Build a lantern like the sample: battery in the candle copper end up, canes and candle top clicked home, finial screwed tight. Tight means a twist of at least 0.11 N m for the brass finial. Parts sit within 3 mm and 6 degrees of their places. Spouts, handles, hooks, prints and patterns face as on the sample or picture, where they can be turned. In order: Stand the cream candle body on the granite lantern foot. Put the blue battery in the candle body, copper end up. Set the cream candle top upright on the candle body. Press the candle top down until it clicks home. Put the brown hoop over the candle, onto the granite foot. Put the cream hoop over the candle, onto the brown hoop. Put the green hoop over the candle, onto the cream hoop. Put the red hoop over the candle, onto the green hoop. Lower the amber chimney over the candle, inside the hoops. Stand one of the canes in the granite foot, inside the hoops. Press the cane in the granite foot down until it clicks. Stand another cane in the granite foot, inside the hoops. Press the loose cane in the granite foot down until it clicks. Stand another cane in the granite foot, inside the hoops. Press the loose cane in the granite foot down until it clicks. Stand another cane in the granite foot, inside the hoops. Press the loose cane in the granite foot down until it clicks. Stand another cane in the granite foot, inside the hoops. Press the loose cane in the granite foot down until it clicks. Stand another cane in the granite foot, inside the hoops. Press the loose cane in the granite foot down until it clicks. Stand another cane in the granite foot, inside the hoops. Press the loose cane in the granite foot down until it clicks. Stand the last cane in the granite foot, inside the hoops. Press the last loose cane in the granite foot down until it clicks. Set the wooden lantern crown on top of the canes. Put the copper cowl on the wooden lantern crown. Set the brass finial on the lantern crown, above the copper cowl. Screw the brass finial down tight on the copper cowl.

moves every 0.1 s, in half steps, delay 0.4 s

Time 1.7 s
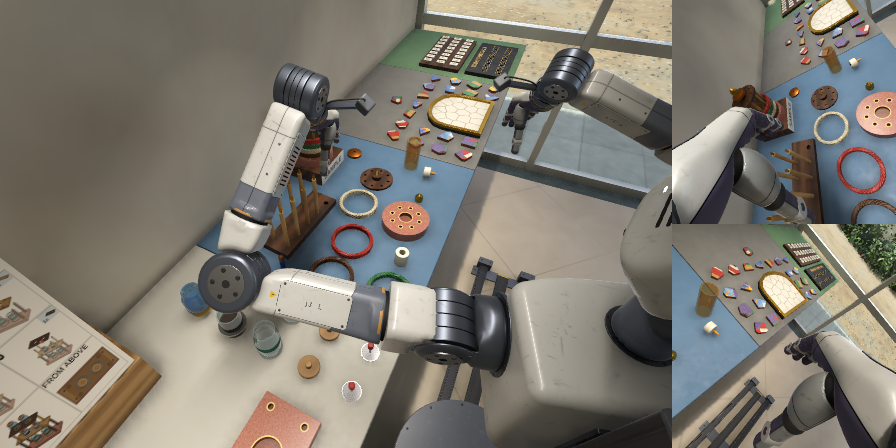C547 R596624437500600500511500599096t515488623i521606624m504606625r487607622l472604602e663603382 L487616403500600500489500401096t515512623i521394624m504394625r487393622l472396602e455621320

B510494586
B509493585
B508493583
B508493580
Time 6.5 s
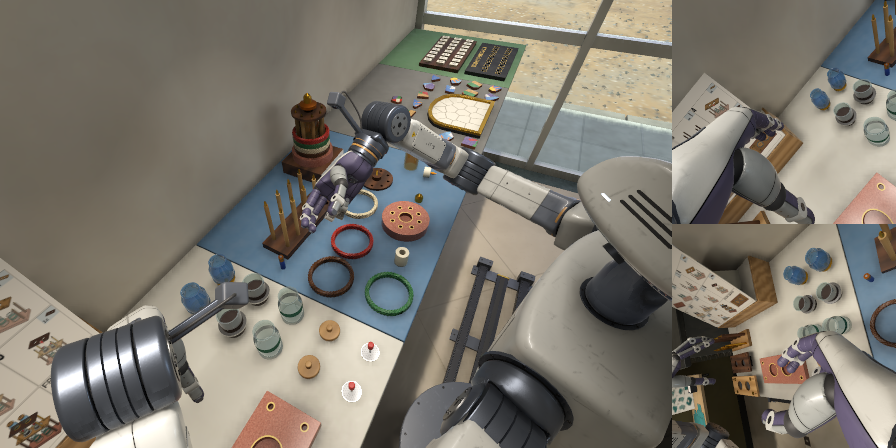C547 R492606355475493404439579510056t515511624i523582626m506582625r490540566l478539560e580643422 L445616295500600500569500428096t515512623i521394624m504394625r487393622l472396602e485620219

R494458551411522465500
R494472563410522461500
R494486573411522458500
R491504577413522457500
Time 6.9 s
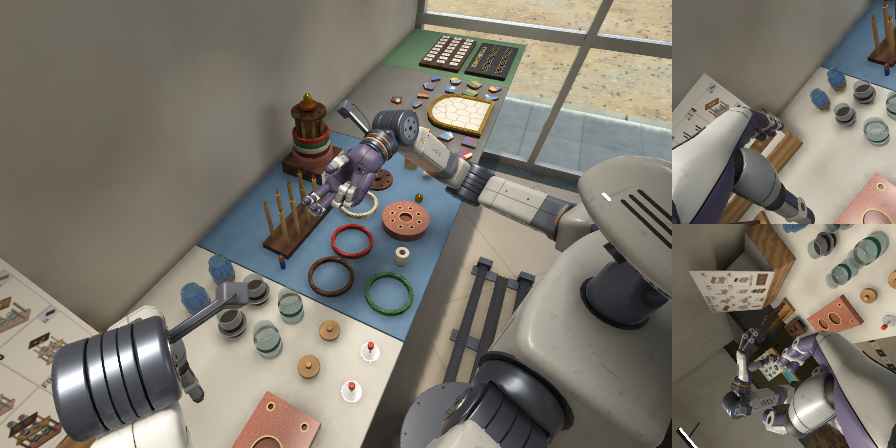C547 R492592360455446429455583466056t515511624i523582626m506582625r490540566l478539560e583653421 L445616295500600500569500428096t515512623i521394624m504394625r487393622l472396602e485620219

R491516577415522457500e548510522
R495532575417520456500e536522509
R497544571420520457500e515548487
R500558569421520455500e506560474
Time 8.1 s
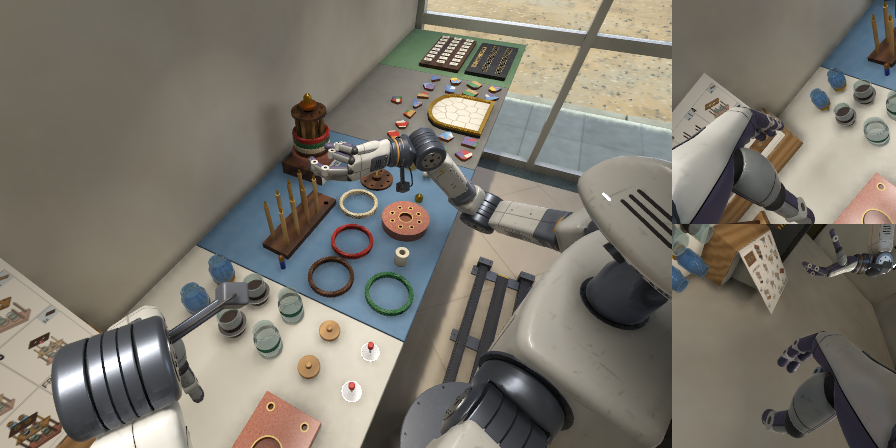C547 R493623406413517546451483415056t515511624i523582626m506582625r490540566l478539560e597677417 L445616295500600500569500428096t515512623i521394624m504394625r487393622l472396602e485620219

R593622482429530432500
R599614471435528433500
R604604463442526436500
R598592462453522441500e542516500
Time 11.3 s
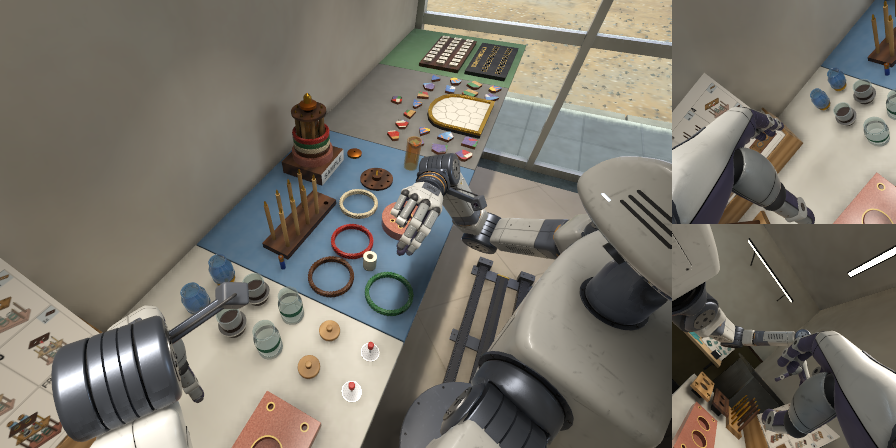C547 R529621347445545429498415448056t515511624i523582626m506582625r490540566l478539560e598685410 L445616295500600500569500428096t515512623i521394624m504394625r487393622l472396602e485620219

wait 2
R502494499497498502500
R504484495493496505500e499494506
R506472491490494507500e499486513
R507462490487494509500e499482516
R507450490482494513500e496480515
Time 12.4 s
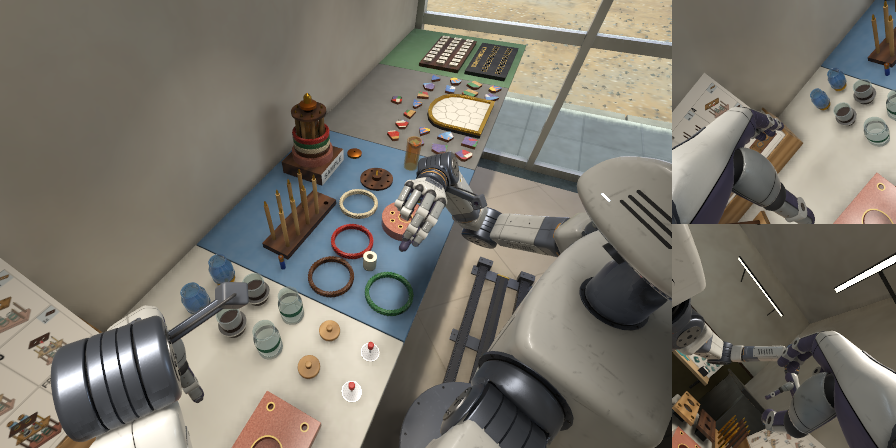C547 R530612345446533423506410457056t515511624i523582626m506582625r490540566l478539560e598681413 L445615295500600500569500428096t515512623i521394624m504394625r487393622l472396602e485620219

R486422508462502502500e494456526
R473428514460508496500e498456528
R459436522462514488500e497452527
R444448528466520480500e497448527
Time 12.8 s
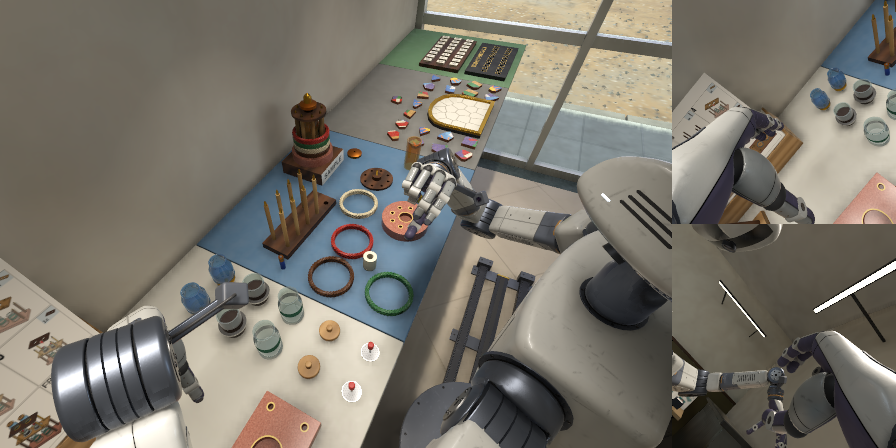C547 R531597344447513416514404476056t515511624i523582626m506582625r490540566l478539560e597674418 L445615295500600500569500428096t515512623i521394624m504394625r487393622l472396602e485620219

R430466533469526471500e499446526
R419488538473532463500e503442525
R411512541480536455500e506440525
R410538542490540448500e507440524
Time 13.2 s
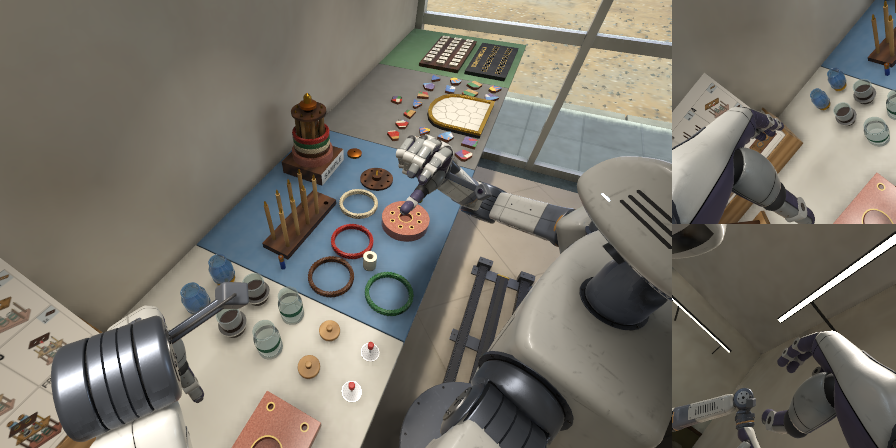C547 R524584347442497419508400498056t515511624i523582626m506582625r490540566l478539560e596664424 L445616295500600500569500428096t515512623i521394624m504394625r487393622l472396602e485620219

R414564544500540441500e508438521
R425586546507540434500e510436520
R442604546514538431500e510438517
R464618546520534429500e514440517
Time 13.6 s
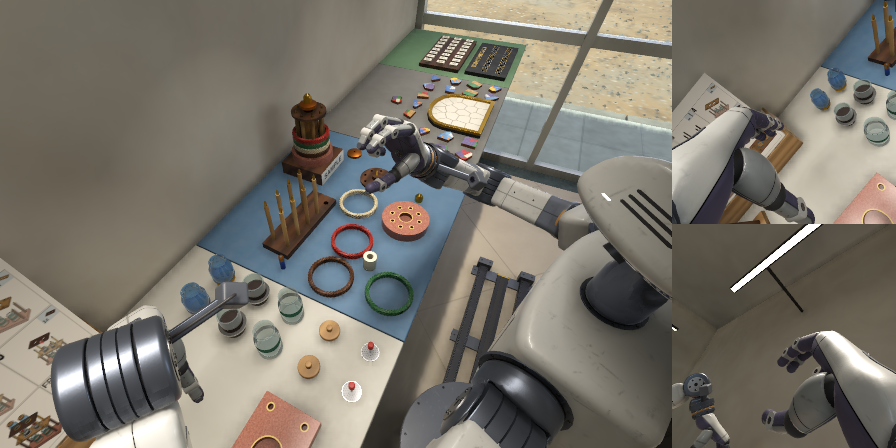C547 R505584356423506436479404516056t515511624i523582626m506582625r490540566l478539560e596652429 L445616295500600500569500428096t515512623i521394624m504394625r487393622l472396602e485620219

R485624548525530425500e516440516
R509622547526524427500e515444511
R528616546528518429500e517444510
R543606543528512433500e516450508
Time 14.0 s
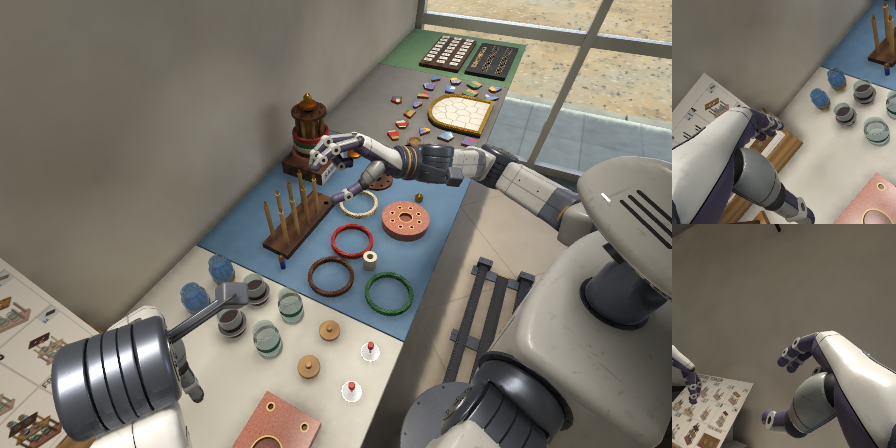C547 R492606366422547459442421519056t515511624i523582626m506582625r490540566l478539560e598641432 L445616295500600500569500428096t515512623i521394624m504394625r487393622l472396602e485620219

R555592539526508437500
R560576533522506442500
R563564529520502446500
R556548524516500454500
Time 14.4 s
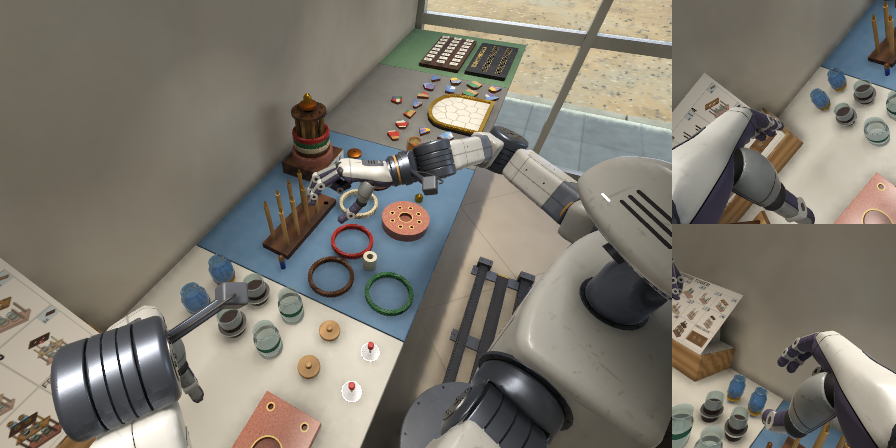C547 R496628375446581479416449517056t515511624i523582626m506582625r490540566l478539560e602630434 L445615295500600500569500428096t515512623i521394624m504394625r487393622l472396602e485620219

R551536520512498462500
R540524515509498471500
R530514511506498481500
R516508506505500489500
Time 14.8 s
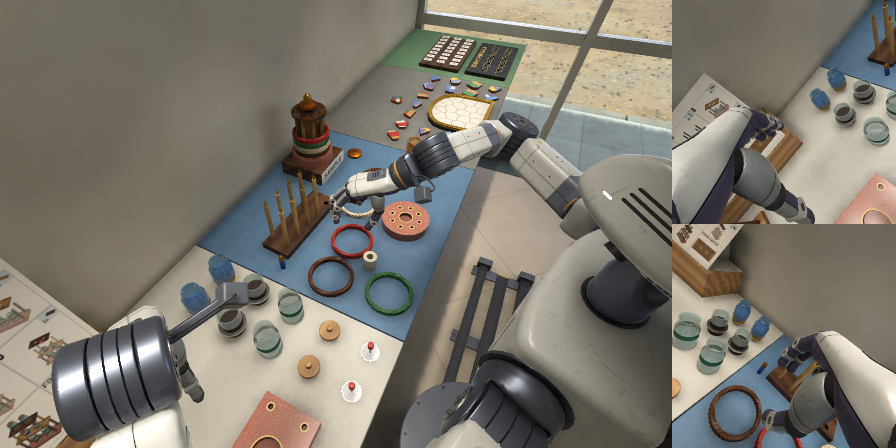C547 R510644383481598494403482514056t515511624i523582626m506582625r490540566l478539560e604623435 L445616295500600500569500428096t515512623i521394624m504394625r487393622l472396602e485620219

hold
hold
hold
hold
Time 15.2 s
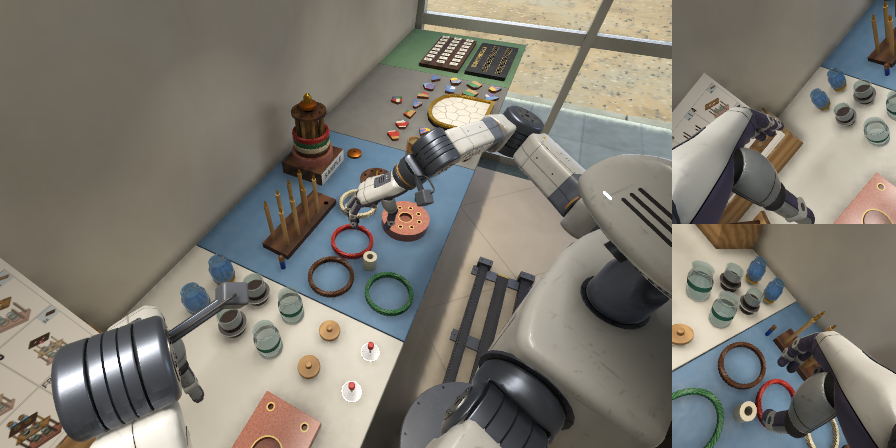C547 R518649386499600500401499513056t515511624i523582626m506582625r490540566l478539560e605621435 L445615295500600500569500428096t515512623i521394624m504394625r487393622l472396602e485620219

R500506503
R499518506
R500546510
R498570514
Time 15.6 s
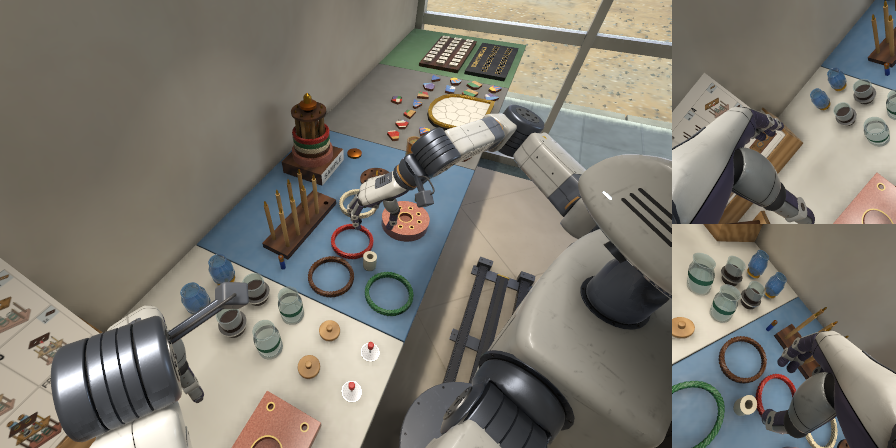C547 R518649386500600500401500513056t515511624i523582626m506582625r490540566l478539560e605621435 L445615295500600500569500428096t515512623i521394624m504394625r487393622l472396602e485620219

R497590517e516544506
R497596517
R498596514
R498586511
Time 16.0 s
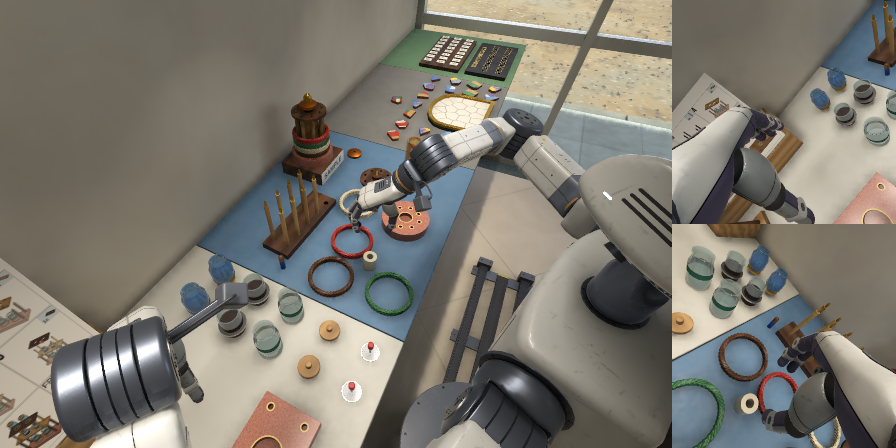C547 R518657387500600500401500513056t515511624i523582626m506582625r490540566l478539560e606626436 L445615295500600500569500428096t515512623i521394624m504394625r487393622l472396602e485620219

R500566507500500500500
R501542504
R498518501
R500508500
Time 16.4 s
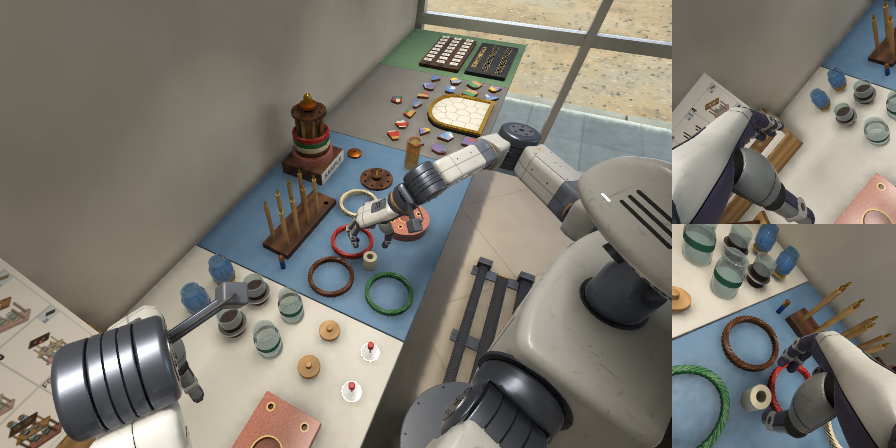C547 R518677391500600500401500513056t515511624i523582626m506582625r490540566l478539560e609636436 L445615295500600500569500428096t515512623i521394624m504394625r487393622l472396602e485620219

hold
hold
hold
R500508500t500505500i500495500m500495500
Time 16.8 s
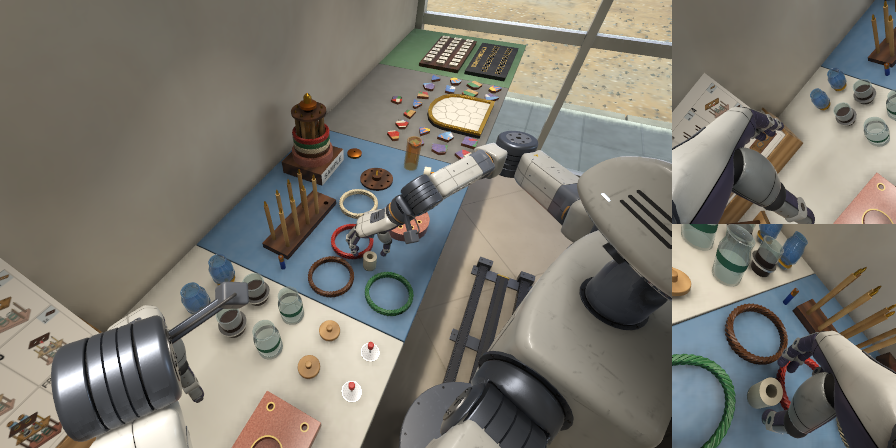C547 R518681391500600500401500513056t515511624i523582626m506582625r490540566l478539560e610639436 L445615295500600500569500428096t515512623i521394624m504394625r487393622l472396602e485620219

R500518500
R500528500t500505500i500495500m500495500
R500530500t500504500i500494500m500495500
R500526500t500504500m500495500
R500518500t500504500i500494500m500495500
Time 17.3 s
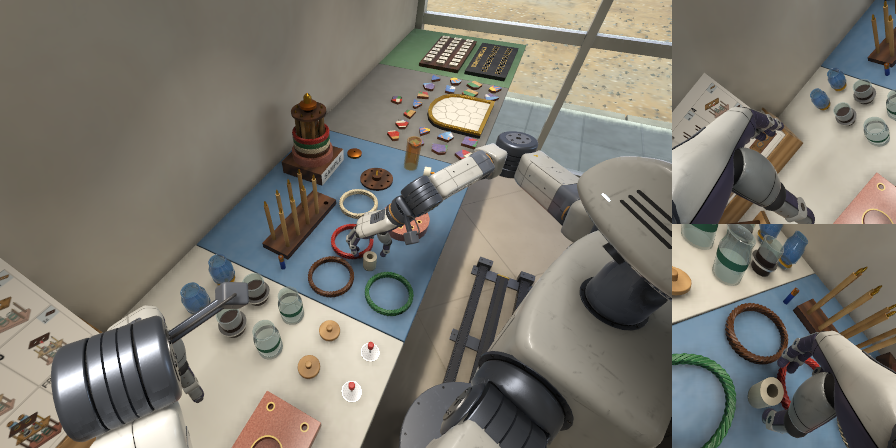C547 R518683391500600500401500513048t515515624i523578626m506578625r490540566l478539560e610640436 L445615295500600500569500428096t515512623i521394624m504394625r487393622l472396602e485620219

Rt500504500i500494500m500495500
Rt500504500i500494500m500495500
Rt500504500i500494500m500495500
R500500500t500499500i500499500m500495500
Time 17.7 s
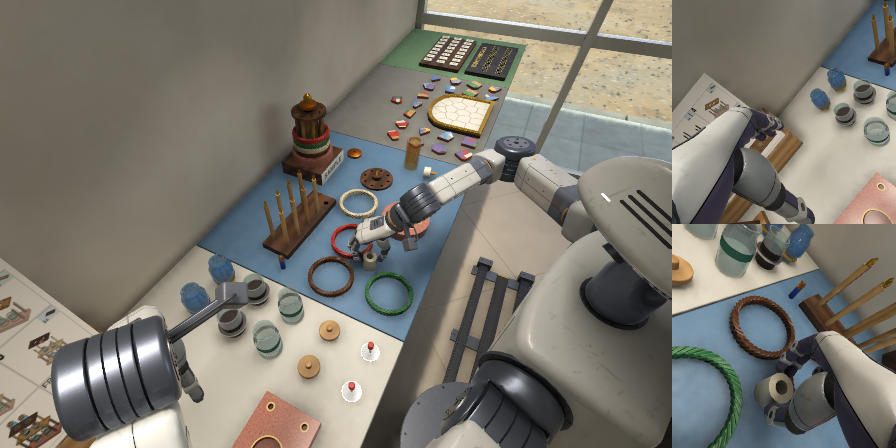C547 R518688391500600500401500513038t515519624i523572626m506573625r490540566l478539560e611643436 L445615295500600500569500428096t515512623i521394624m504394625r487393622l472396602e485620219

Rt500499500m500495500
Rt500503499i500497499m500499499
Rt500512498i500493498m500498498r500500498l501500499
Rt501518497i499491498m500495498r500500497l501500497
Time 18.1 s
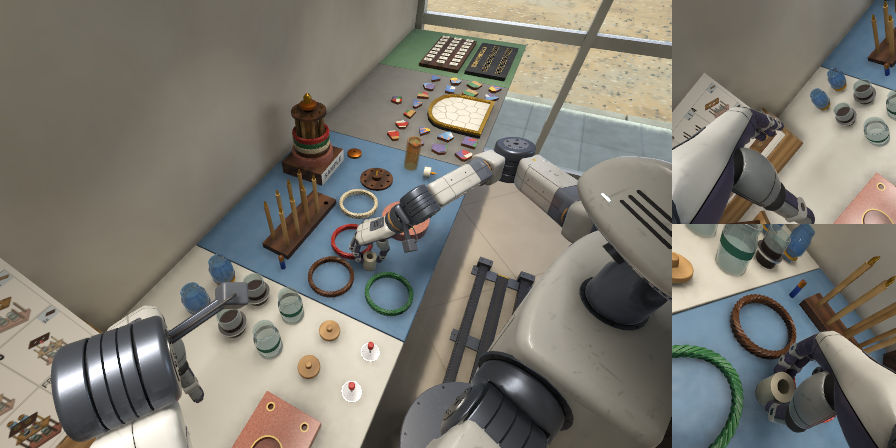C547 R518688391500600500401500513032t515520625i524567626m506566626r490540566l478539560e611643436 L445615295500600500569500428096t515512623i521394624m504394625r487393622l472396602e485620219

Rm500494498
Rt502515497r500500497l501500497
Ri499491498m500493498r500500497l501500497
R501494502i499490497r500500497
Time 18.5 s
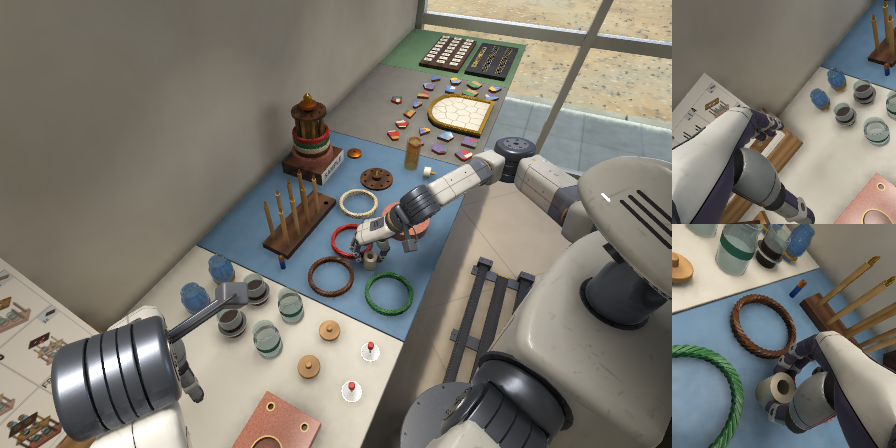C547 R518688391500600500401500513029t515522624i524566625m506566625r490540565l479539559e611643436 L445615295500600500569500428096t515512623i521394624m504394625r487393622l472396602e485620219

R502484503
R510468515t501516496r500501497l500500498e515474507
R524454534l500500498
R540448555t502517496m499493497r500501497l500500498
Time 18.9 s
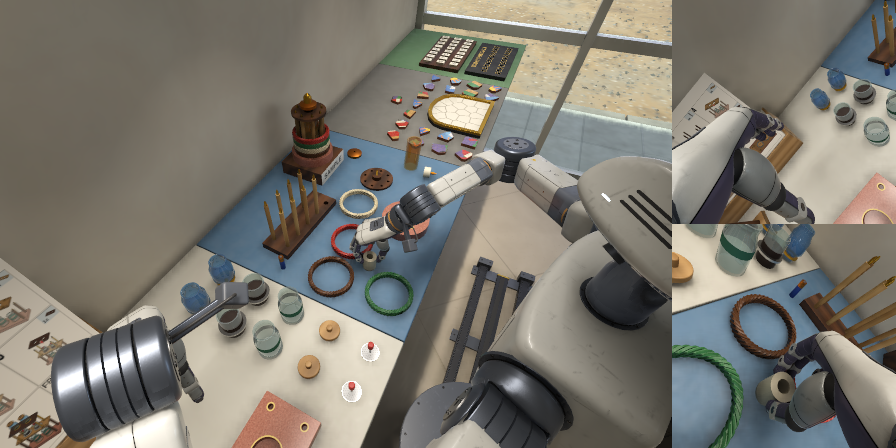C547 R518688391500600500401500513028t515523624i524566626m506566625r490540561l479539555e611643436 L445615295500600500569500428096t515512623i521394624m504394625r487393622l472396602e485620219

R552452569l500501498
R557460580t502518496r500501498
R559470583i498490497l500501499
R559480583t502519495r499501499l500501499
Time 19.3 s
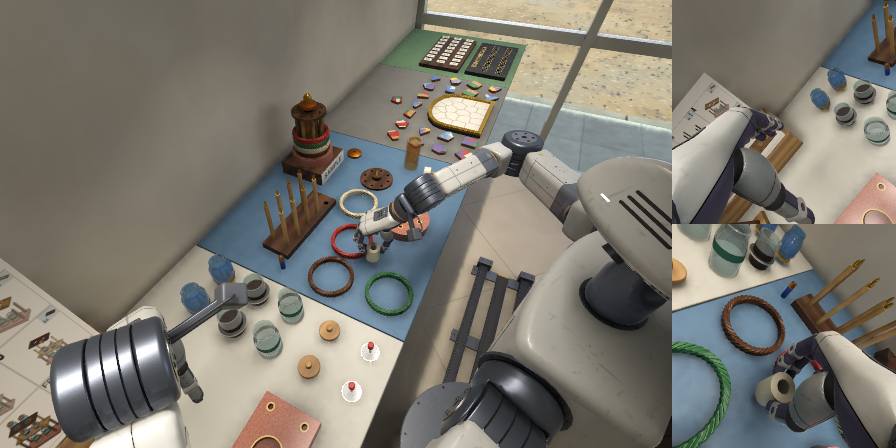C547 R523679399500600500401500513028t515523624i524566625m506566625r490540558l479539553e617638437 L445616295500600500569500428096t515512623i521394624m504394625r487393622l472396602e485620219

R561486585m500493497r499502499e589484493
R561498582i498489497l500501500
R558508577t502520495m500492497
R545520559
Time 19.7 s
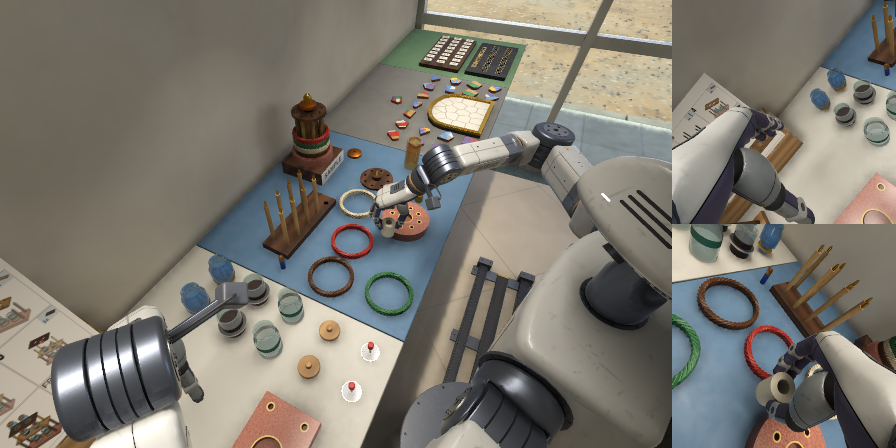C547 R534673413500600500401500513028t515523624i524566625m506565625r490541556l478541551e636635438 L445615295500600500569500428096t515512623i521394624m504394625r487393622l472396602e485620219

R526526536i498488497
R510524515
hold
hold
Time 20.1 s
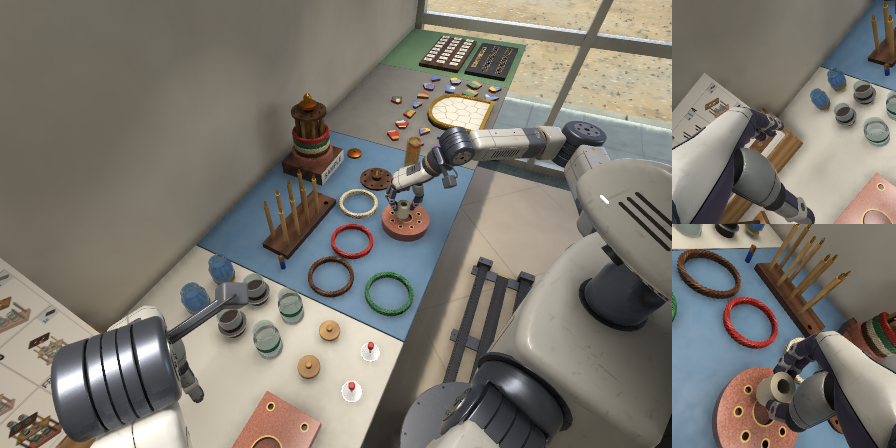C547 R545674428500600500401500513028t515523624i524566626m506565625r490543556l478542551e650634436 L445615295500600500569500428096t515512623i521394624m504394625r487393622l472396602e485620219

hold
hold
R500504500497500500500
R501508502492500499500
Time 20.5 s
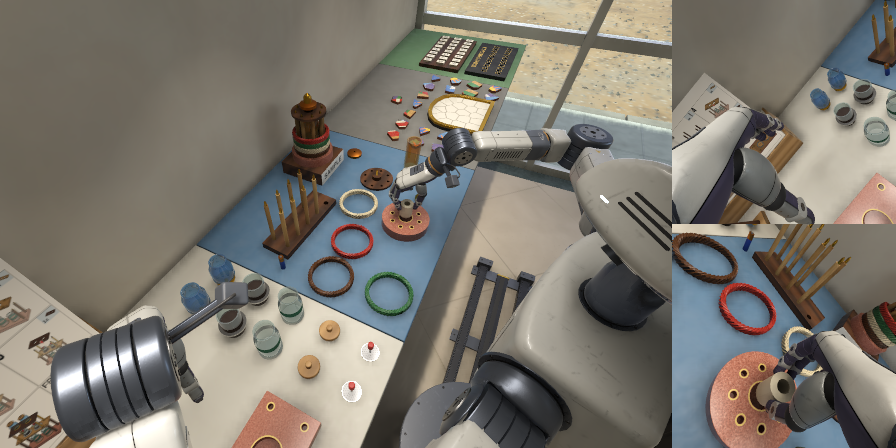C547 R546677430500600500401500513028t515523624i524566626m506565625r490543556l478542551e652635435 L445615295500600500569500428096t515512623i521394624m504394625r487393622l472396602e485620219

R503512500490500500500
R503512500
R502512499
R500510500
R500510500
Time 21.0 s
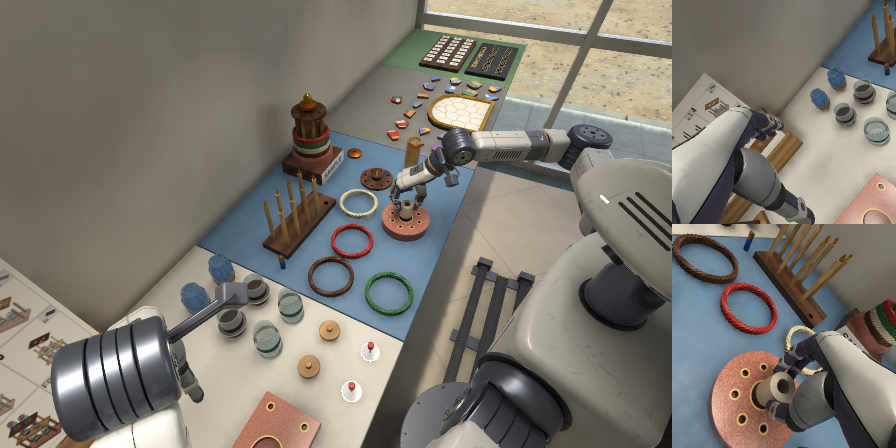C547 R546679430500600496401501513028t515523624i524566626m506565625r490543556l478542551e652636435 L445616295500600500569500428096t515512623i521394624m504394625r487393622l472396602e485620219

R500510500
R500512500
R500512500
R500510500
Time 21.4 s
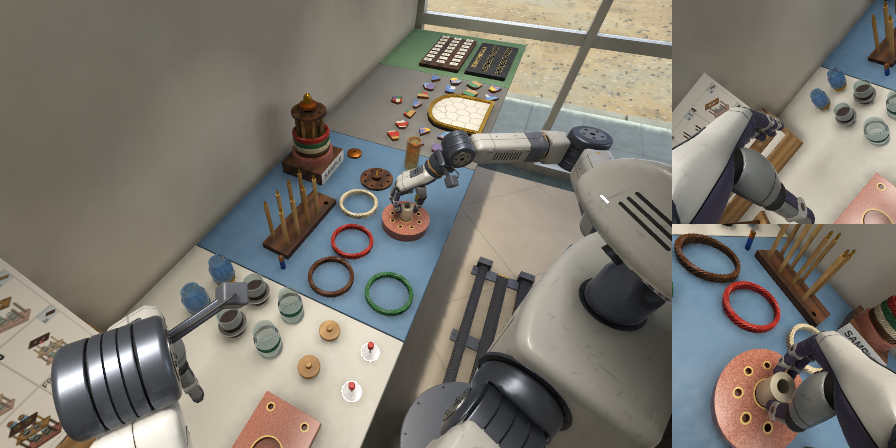C547 R546681430500600495401501513028t515523624i524566626m506565625r490543556l478542551e653636435 L445616295500600500569500428096t515512623i521394624m504394625r487393622l472396602e485620219

R500510500
R500508500
R500506500
R500500500
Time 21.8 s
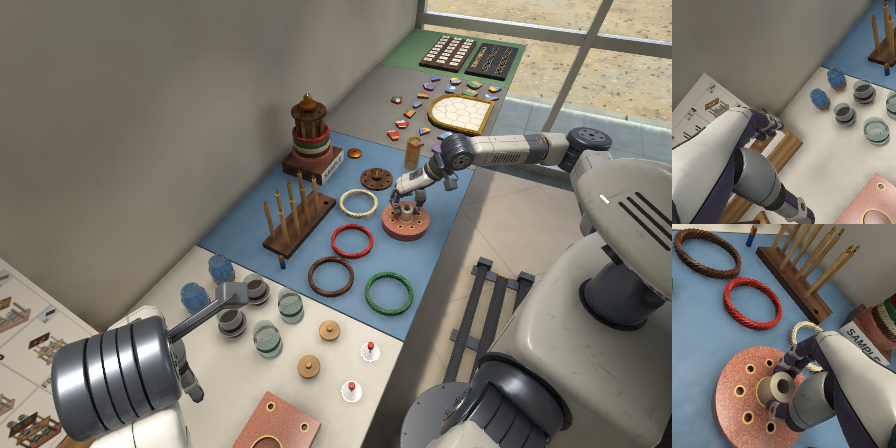C547 R547683430500600495401501513028t515523624i524566626m506565625r490543556l478542551e653637435 L445615295500600500569500428096t515512623i521394624m504394625r487393622l472396602e485620219

hold
hold
hold
hold
hold
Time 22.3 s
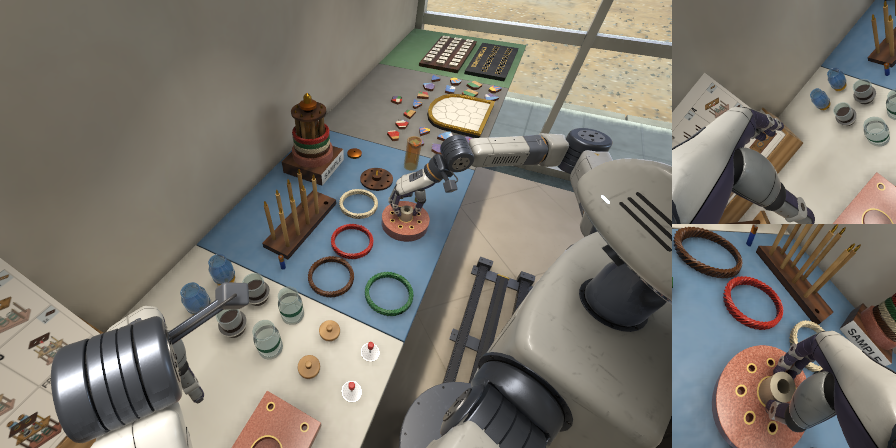C547 R547684430500600495401501513028t515523624i524566626m506565625r490543556l478542551e653638435 L445615295500600500569500428096t515512623i521394624m504394625r487393622l472396602e485620219

R500498500t501513497i499492498m500495499
R500496500t500503500i500498500m500499500
R500490500t500498500i500502500m500501500
R500484500t500497500i500504500m500503500
R500472500t500494499i499509499m500508499r500500501l500500501
R500464500t500492500i500511500m500511500r500498504l501498503
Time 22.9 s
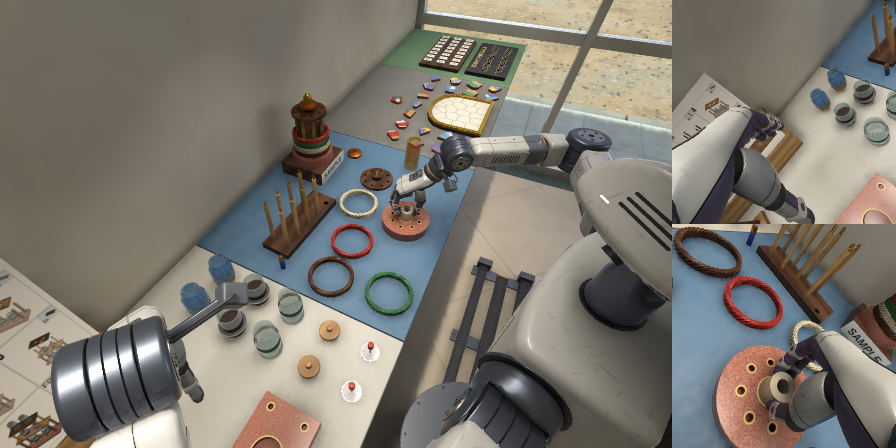C547 R547683430500600495401501513029t515522624i524566626m506566625r490543556l478542551e653637435 L445616295500600500569500428096t515512623i521394624m504394625r487393622l472396602e485620219

R500466500t500497500i500507500m500508500r500499503l501497504
R500476500m501504500r500498506l501498505
R500488500t500502500l500499504
Rr500500504l500500503
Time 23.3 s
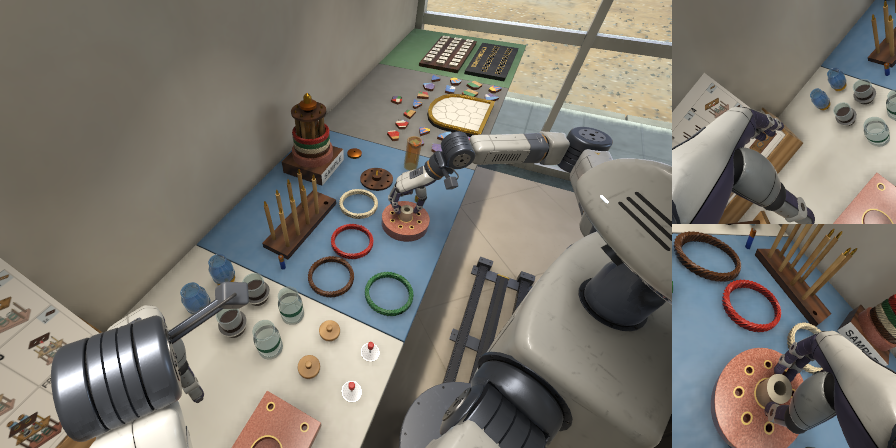C547 R547680430500600495401501513039t515518624i524573626m506571625r490543557l478542552e653636435 L445615295500600500569500428096t515512623i521394624m504394625r487393622l472396602e485620219

Rr500500502
Rr500500502l501500502
Rr500500502
Rt500499500i500501500m500499500
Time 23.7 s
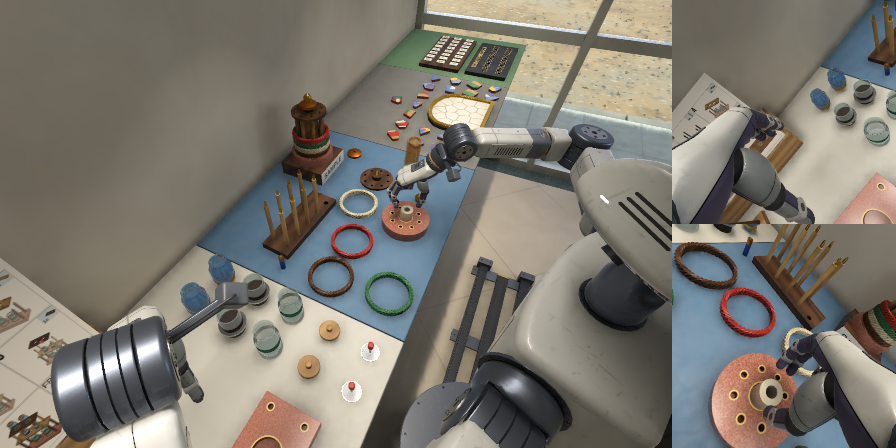C547 R547675430500600495401501513047t515516624i524578626m506577625r490540563l478539557e652635435 L445615295500600500569500428096t515512623i521394624m504394625r487393622l472396602e485620219

Rt500493501i498508501m499490497
Rt500483501i495518501m498472479
Rt500476499i494524498m499471463
Rt500479498i493519497m502480458
Ri496510497m501493475
